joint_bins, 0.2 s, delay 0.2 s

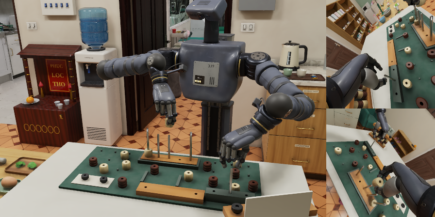R joints 88 32 -76 109 71 -73 37, 515 -12 190, 0 0 -100, 75 66 0, 25, tips 15 26 125, 23 68 125, 6 66 125, -10 43 56, -22 42 51. L joints 68 39 -44 66 89 -79 -42, 661 260 144, 5 -7 -100, -52 85 -8, 14, tips 15 -27 124, 15 -67 126, 6 -43 74, -10 -40 66, -22 -39 60. Torso joints 679. Base. Camera 1493 432 630, -85 -40 -35, -43 90 -2

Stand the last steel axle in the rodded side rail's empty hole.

123 129 126 129 123 131 128 28 128 128 128 128 128 128 128 128 128 128 128 128 128 128 128 123 128 128 128 127 132 126 34 128 126 128 128 129 128 128 128 128 128 128 128 128 128 128 128 128 128 128
